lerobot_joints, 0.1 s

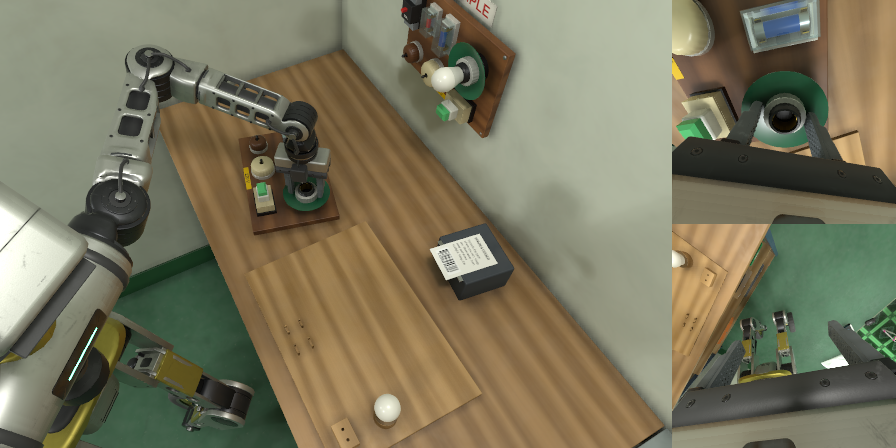R joints 149 45 -117 106 -48 97 -126, 352 -197 331, 0 0 -100, 0 -100 0, 110. L joints 63 108 -77 109 -87 75 94, 268 520 57, 0 0 -100, 100 3 0, 57. Torso joints 349. Base. Camera 499 -152 933, -13 55 -82, 98 22 -1
{"right_j1.pos": 148.7, "right_j2.pos": 44.6, "right_j3.pos": -116.6, "right_j4.pos": 105.9, "right_j5.pos": -47.6, "right_j6.pos": 97.2, "right_j7.pos": -125.8, "right_grip.pos": 100, "left_j1.pos": 62.6, "left_j2.pos": 107.5, "left_j3.pos": -76.9, "left_j4.pos": 109.4, "left_j5.pos": -86.6, "left_j6.pos": 74.9, "left_j7.pos": 94.1, "left_grip.pos": 52, "t1.pos": 348.9, "forward.pos": 0.0, "left.pos": 0.0, "turn_left.pos": 0.0}

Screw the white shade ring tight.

{"right_j1.pos": 148.8, "right_j2.pos": 44.5, "right_j3.pos": -116.6, "right_j4.pos": 105.8, "right_j5.pos": -47.5, "right_j6.pos": 97.3, "right_j7.pos": -125.8, "right_grip.pos": 100, "left_j1.pos": 61.9, "left_j2.pos": 107.6, "left_j3.pos": -76.3, "left_j4.pos": 109.5, "left_j5.pos": -86.4, "left_j6.pos": 74.7, "left_j7.pos": 119.2, "left_grip.pos": 52, "t1.pos": 348.5, "forward.pos": -0.3, "left.pos": 0.0, "turn_left.pos": 0.0}
